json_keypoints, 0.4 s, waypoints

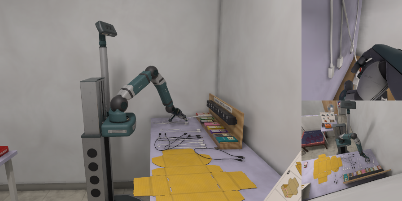R 573 436 43, 81 -1 -59, 1 100 0, 11, tips 18 28 106, 18 66 107, 6 43 74. Base. Camera 285 -1303 580, -2 98 -20, 100 1 -3
{"arm": {"points": [475.9, 436.9, 113.8, 572.7, 420.4, 43.0, 573.0, 451.7, 43.0], "thumb": [17.5, 28.2, 106.2], "index": [17.6, 65.6, 107.3], "middle": [6.5, 43.5, 74.5]}, "base": [0.0, 0.0, 0.000]}

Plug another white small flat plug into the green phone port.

{"arm": {"points": [464.0, 435.6, 75.8, 561.0, 420.3, 5.1, 560.9, 451.5, 5.1], "thumb": [17.2, 27.7, 106.4], "index": [17.6, 65.3, 107.2], "middle": [6.5, 43.5, 74.6]}}
